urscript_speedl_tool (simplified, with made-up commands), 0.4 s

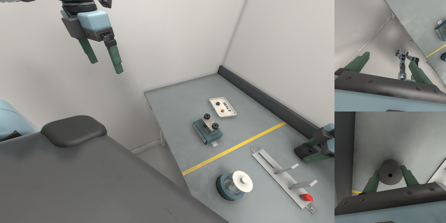R 561 441 170, 0 100 0, -58 0 -82, 59. L -190 160 335, 0 100 0, 85 0 -53, 110. Base. Camera 1288, 0 75 66, 100 0 0

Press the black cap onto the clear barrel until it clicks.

right: speedl(in_tool([-0.059, 0.074, -0.166, 0.01, -0.01, -0.50]), a=5)
right: rq_move(144)
left: speedl(in_tool([0.000, 0.000, 0.000, 0.00, 0.00, 0.00]), a=5)
left: rq_move(0)
set_base([0.000, 0.000, 0.000])
